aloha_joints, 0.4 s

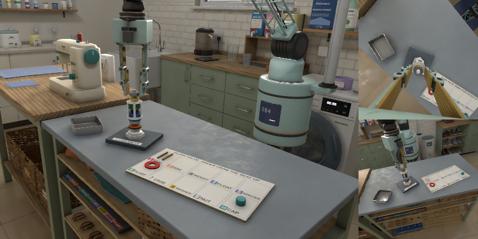R joints 5 44 80 0 56 137, 925 -82 205, 0 0 -100, -61 79 0, 45. Torso joints 147. Camera 1529 843 477, -63 -70 -33, -75 66 3
[0.091, 0.762, 1.392, -0.001, 0.985, 2.390, 0.26, 0.147]

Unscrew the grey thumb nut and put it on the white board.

[0.091, 0.762, 1.392, -0.001, 0.985, 2.556, 0.26, 0.147]
